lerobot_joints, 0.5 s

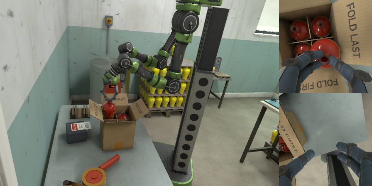R joints -47 23 93 30 -91 134, 414 216 293, 0 -2 -100, 19 -98 2, 44, tips 0 -31 145, 12 30 147, -12 30 147. L joints 26 -4 124 1 -80 160, 437 421 271, -5 20 -98, 99 17 -2, 10, tips 0 14 145, 12 -13 146, -12 -13 147. Torso joints 706. Base. Camera 137 1397 785, 12 -90 -41, -98 -18 11
{"right_j1.pos": -47.1, "right_j2.pos": 23.4, "right_j3.pos": 93.3, "right_j4.pos": 30.4, "right_j5.pos": -91.1, "right_j6.pos": 133.8, "right_grip.pos": 34, "right_thumb_x.pos": 0.0, "right_thumb_y.pos": -30.5, "right_thumb_z.pos": 145.1, "right_index_x.pos": 11.5, "right_index_y.pos": 29.9, "right_index_z.pos": 146.5, "right_middle_x.pos": -11.5, "right_middle_y.pos": 30.2, "right_middle_z.pos": 146.7, "left_j1.pos": 25.5, "left_j2.pos": -3.7, "left_j3.pos": 124.0, "left_j4.pos": 1.2, "left_j5.pos": -79.7, "left_j6.pos": 159.8, "left_grip.pos": 8, "left_thumb_x.pos": 0.0, "left_thumb_y.pos": 14.2, "left_thumb_z.pos": 145.1, "left_index_x.pos": 11.5, "left_index_y.pos": -12.8, "left_index_z.pos": 146.3, "left_middle_x.pos": -11.5, "left_middle_y.pos": -12.8, "left_middle_z.pos": 147.2, "t1.pos": 706.3, "forward.pos": 0.0, "left.pos": 0.0, "turn_left.pos": 0.0}

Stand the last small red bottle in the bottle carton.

{"right_j1.pos": -47.1, "right_j2.pos": 23.0, "right_j3.pos": 93.9, "right_j4.pos": 30.4, "right_j5.pos": -91.6, "right_j6.pos": 134.1, "right_grip.pos": 35, "right_thumb_x.pos": 0.0, "right_thumb_y.pos": -30.4, "right_thumb_z.pos": 145.0, "right_index_x.pos": 11.5, "right_index_y.pos": 29.3, "right_index_z.pos": 146.4, "right_middle_x.pos": -11.5, "right_middle_y.pos": 30.3, "right_middle_z.pos": 146.6, "left_j1.pos": 25.4, "left_j2.pos": -7.5, "left_j3.pos": 114.5, "left_j4.pos": 1.2, "left_j5.pos": -66.1, "left_j6.pos": 159.5, "left_grip.pos": 0, "left_thumb_x.pos": 0.0, "left_thumb_y.pos": -3.9, "left_thumb_z.pos": 137.0, "left_index_x.pos": 11.5, "left_index_y.pos": 2.1, "left_index_z.pos": 139.4, "left_middle_x.pos": -11.5, "left_middle_y.pos": 4.9, "left_middle_z.pos": 139.1, "t1.pos": 706.5, "forward.pos": 0.0, "left.pos": -0.1, "turn_left.pos": 0.0}
